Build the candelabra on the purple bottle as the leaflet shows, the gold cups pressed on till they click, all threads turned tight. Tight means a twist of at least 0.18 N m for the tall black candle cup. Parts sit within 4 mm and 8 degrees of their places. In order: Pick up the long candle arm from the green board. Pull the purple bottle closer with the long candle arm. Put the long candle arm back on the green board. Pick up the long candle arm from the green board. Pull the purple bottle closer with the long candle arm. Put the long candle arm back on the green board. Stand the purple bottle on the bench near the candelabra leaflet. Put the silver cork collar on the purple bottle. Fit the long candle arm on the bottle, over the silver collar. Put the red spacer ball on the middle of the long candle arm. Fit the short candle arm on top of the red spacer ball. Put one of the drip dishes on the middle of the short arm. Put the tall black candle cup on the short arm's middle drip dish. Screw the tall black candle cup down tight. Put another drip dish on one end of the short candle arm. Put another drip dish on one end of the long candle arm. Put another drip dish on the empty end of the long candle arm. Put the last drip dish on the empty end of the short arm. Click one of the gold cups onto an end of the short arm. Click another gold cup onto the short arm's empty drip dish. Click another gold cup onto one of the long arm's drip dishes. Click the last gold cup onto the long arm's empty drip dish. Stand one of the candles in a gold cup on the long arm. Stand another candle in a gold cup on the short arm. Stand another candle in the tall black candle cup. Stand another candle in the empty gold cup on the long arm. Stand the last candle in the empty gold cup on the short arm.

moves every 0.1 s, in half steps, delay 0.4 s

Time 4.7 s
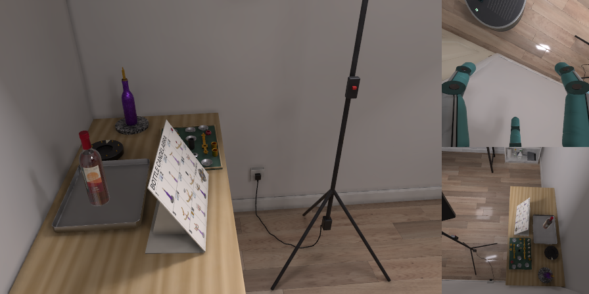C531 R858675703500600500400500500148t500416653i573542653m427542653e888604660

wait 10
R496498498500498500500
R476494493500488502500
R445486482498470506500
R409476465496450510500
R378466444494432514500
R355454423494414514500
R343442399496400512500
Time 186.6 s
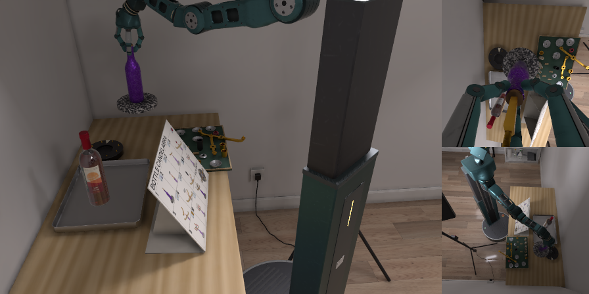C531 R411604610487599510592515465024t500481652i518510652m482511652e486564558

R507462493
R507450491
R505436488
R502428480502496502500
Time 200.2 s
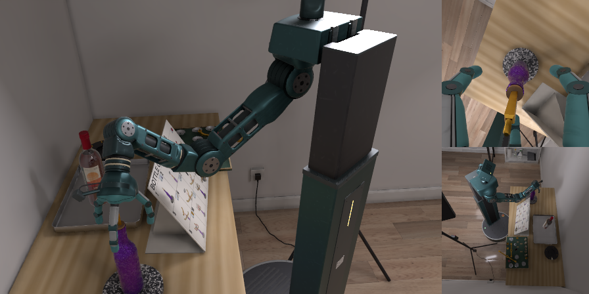C531 R437661422495599485496515599130t500428653i564537653m436537653e487643473

R483490580508528495500t500508500i490494500m510494500
R480504608506538495500t500508500i490494500m510494500
R479514626502546498500t500508500i490494498m510494496
R482518634500548500500t500508500i490494492m510494491
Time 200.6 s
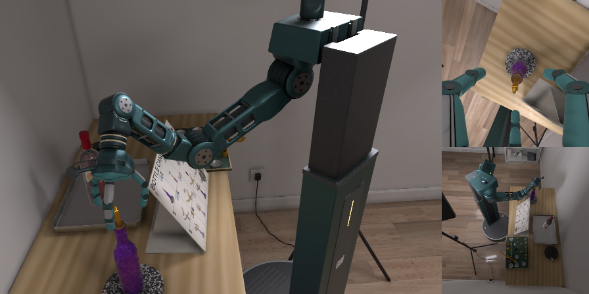C531 R437646423495599486498513599108t500435653i553531653m448530653e483635471

R484518634500546500500t500508500i490494488m510494487
R486518634498544500500t500511496i490494486m509495488
R490518635496544500500t500512492i496498494m504498494
R494514637494544501500t500511489i497498496m503498497
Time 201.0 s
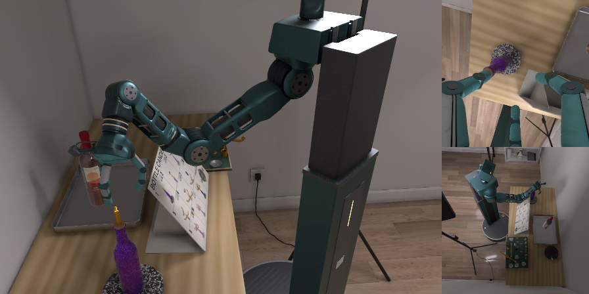C531 R433646444494599491523510597082t500445653i541523652m461523652e481639481

R500512637494542503500t500511488
R504508636494540503500t500510496i494496495m506496496
R510506636494538503500t500498502i500500499m500500499
R514502635494536501500t500498499i500500501
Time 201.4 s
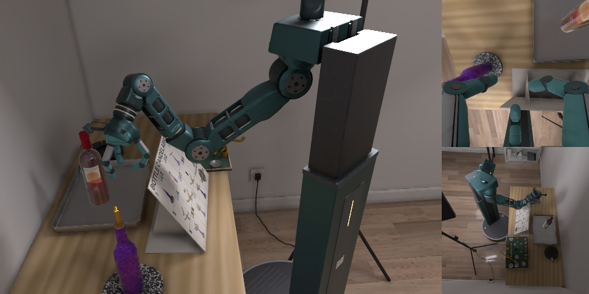C531 R430649472491599491553513584054t500458648i528516638m472516638e483648497

R518500635494534501500t500501496
R522498635494532501500t500506496i492496496m507496497
R530498634496530498500t500500499i500500499m500500501
R536498631496528496500t500504498i497498498m504498499
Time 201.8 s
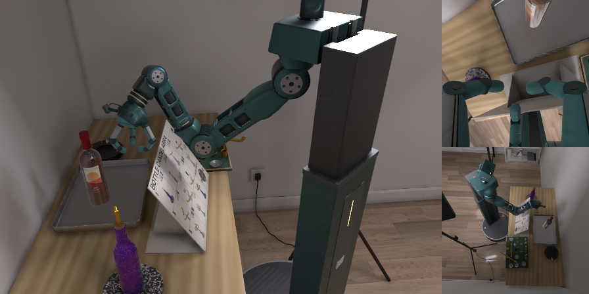C531 R431651500486598489575518564042t500469641i524514635m476514635e487653514

R540502629496528496500t500499499i504502502m496502502
R544508629498526496500
R549522624500526496500
R555536616499524494500
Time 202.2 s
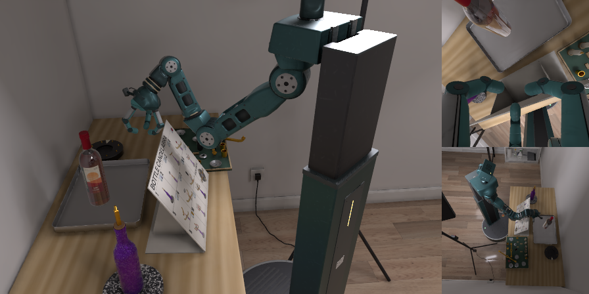C531 R435651528483598488588520544038t500470637i522513634m477513635e492654530

R558554605501524492500
R561570595503522490500
R561586581505520490500
R561598571505518488500
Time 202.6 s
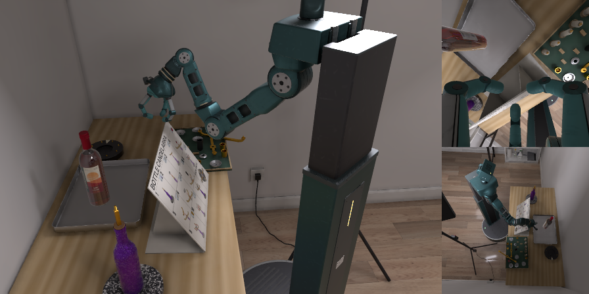C531 R444653555484598488595519526043t500470636i525515636m474515636e500654544

R558606559507516487500
R557610553507516489500
R554610547507514491500
R552606542507514491500
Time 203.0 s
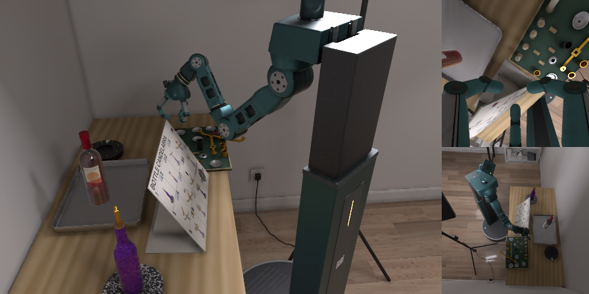C531 R457667575488599491599513510044t500470636i526515636m474515636e512660549

R545596536507512491500
R537580529505510493500
R526558522504506498500
R520540516504504498500
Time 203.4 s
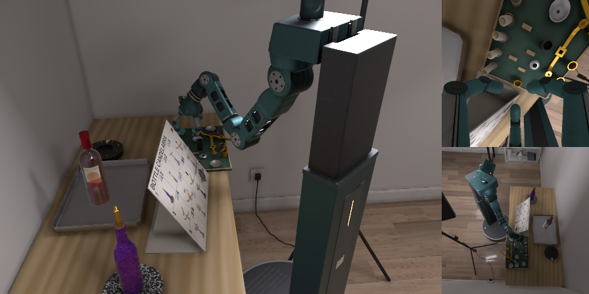C531 R469689586495600496600505499044t500470636i526515636m474515636e523668544

R511524509
R504510504502502500500
hold
hold
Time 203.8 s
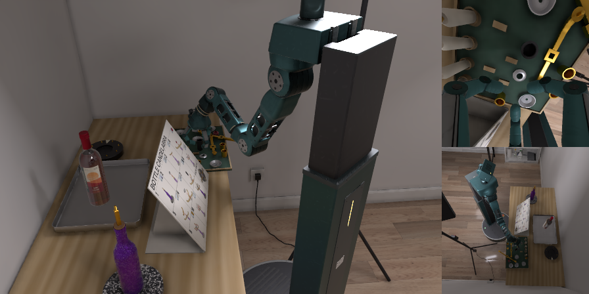C531 R477706593500600499600500493044t500470636i526515636m474515636e529672541

hold
hold
R498500498
R496502496
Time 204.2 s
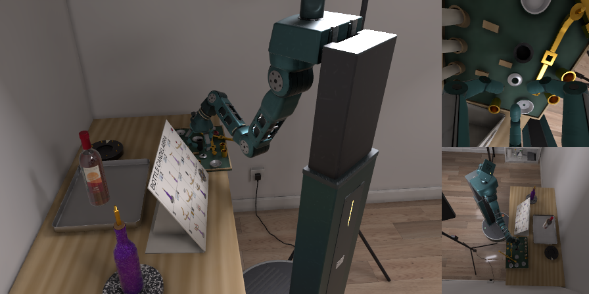C531 R478709594500600500600500491044t500470636i526515636m474515636e530673540

R496504496
R498504496
hold
hold
R502514504
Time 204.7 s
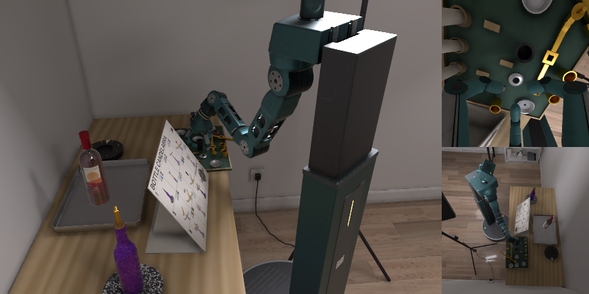C531 R478710594500600500600500491044t500470636i526515636m474515636e530673540

R503530508498500500500
R503546506
R500550502
R502544498
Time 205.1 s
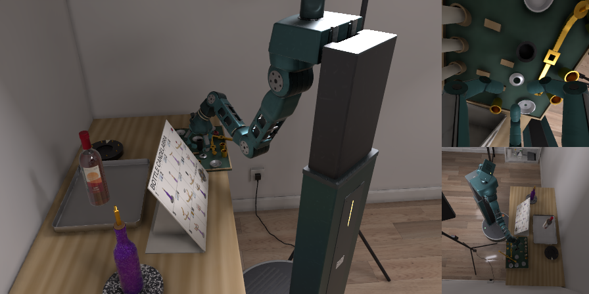C531 R478710593500600501600500491044t500470636i526515636m474515636e530673539

R500530500
R500516500
hold
hold
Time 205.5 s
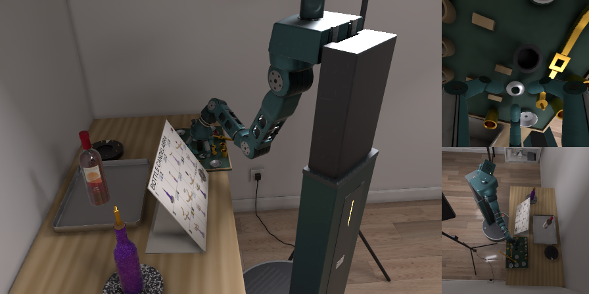C531 R478720594500600499600500491044t500470636i526515636m474515636e531673539

Ri498499500m502499500
Rt500503500i496498500m504498500
Rm504498500
Rt500505500i496498500m504498500
Rt500504500i496498500m504498500
Rt500504500i496498500m504498500
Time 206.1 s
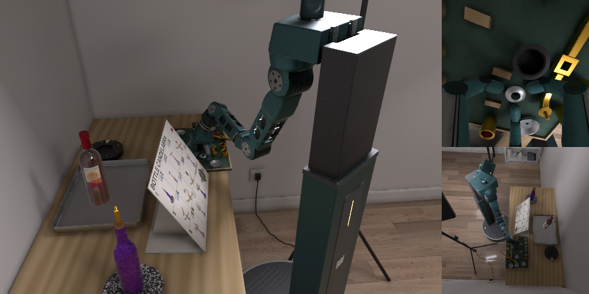C531 R478722594500600500600500491044t500469636i525515636m474515636e531674538

Rt500503500i496498500m504498500
Rt500503500i500500501m501500500
Rt500499500i499500499m501499499
Rt500501499i496498498m504498498
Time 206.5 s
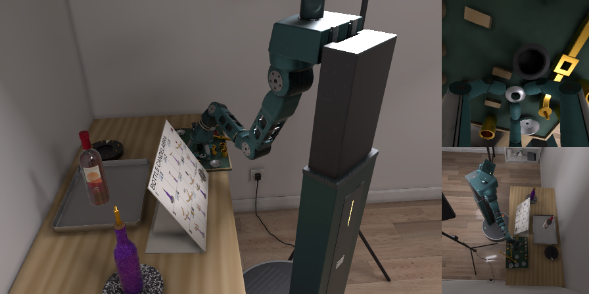C531 R478722594500600500600500491033t500474636i521512636m479512636e531674538

Rt500502498i495497497m505497497
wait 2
R500490500
R498478500t500501500
R496456500
R494436499500498502500
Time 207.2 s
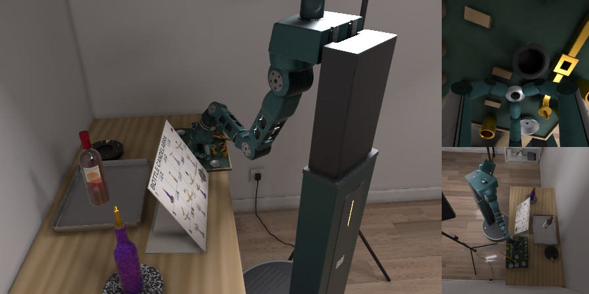C531 R478722594500600500600500491028t500477635i519511636m481511636e531674538

R486408495498498502500
R475388490496496502500
R463376485496496502500t500502499
R456378480496494502500
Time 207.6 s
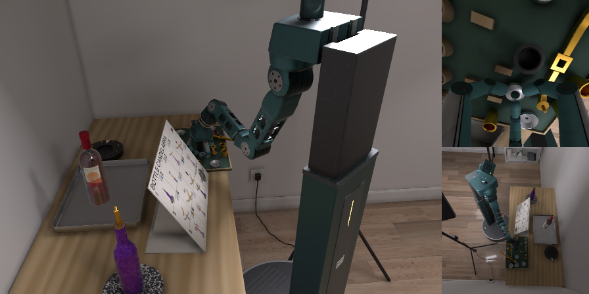C531 R478718594500600500600500491028t500477636i518511636m481511636e531673538

R447382473496492502500
R441386465496490504500
R436390458496490504500
R433398450496490504500
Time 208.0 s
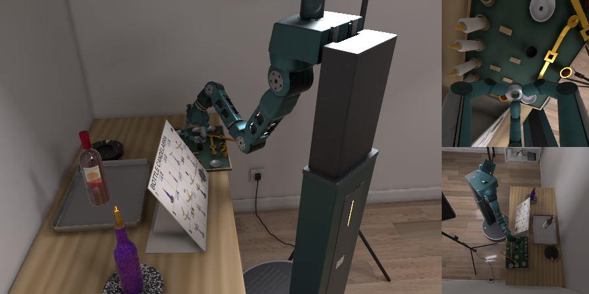C531 R473696592498600498600502494027t500477636i518511636m481511636e525669544

R428408438496488504500
R425418426498488504500
R426434414498486504500
R429444404499484506500
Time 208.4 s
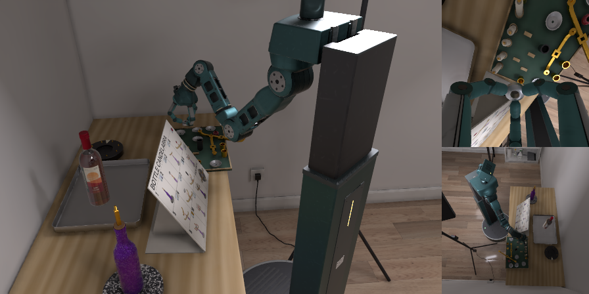C531 R461673585495600496600505500027t500477636i518511636m481511636e514660550

R434458395501484506500
R438468389500484504500
R445478382500482504500
R453482378500482502500
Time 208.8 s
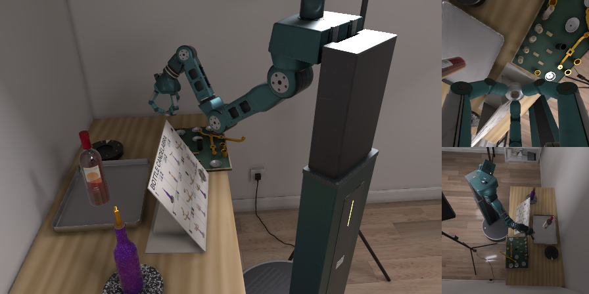C531 R446656571493600495599507509027t500477636i518511636m481511636e500651549

R461488375502482502500
R466492372502480502500
R474494370502478502500
R482494369502478500500
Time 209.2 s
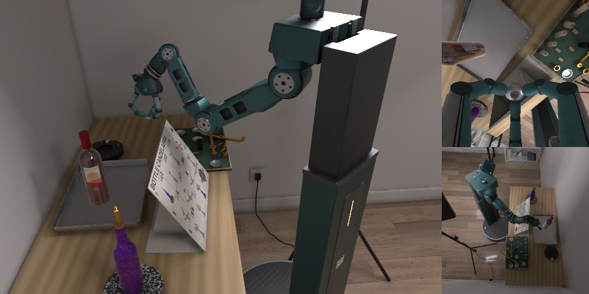C531 R433648548491599494597510521027t500477636i518511636m481511636e489647538

R488494369502478498500m503497498
R494496368502476498500m503497498
R498494368502476498500m503497498
R504490367504476498500m503497498
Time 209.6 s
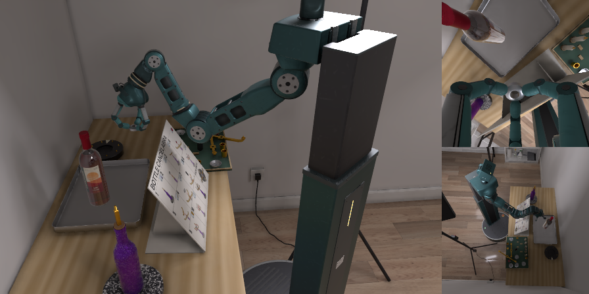C531 R426647521491599494593511534027t500477636i518511636m481511636e483646522

R508488369504476498500m503497498
R514486368502474498500m503497498
R518482370502472498500m503497498
R521480372502472498500i497497498m503497498
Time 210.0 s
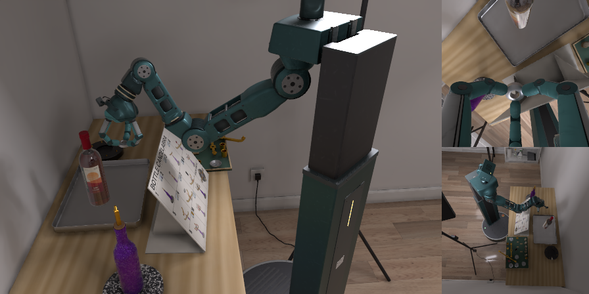C531 R424646494493600495586508550027t500477636i518511636m481511636e480645506

R525478371504472498500i497497498m503497498
R527478373504474498500i497497498m503497498
R527478379502474498500i497497498m503497498
R526478389500476498500i497497498m503497498
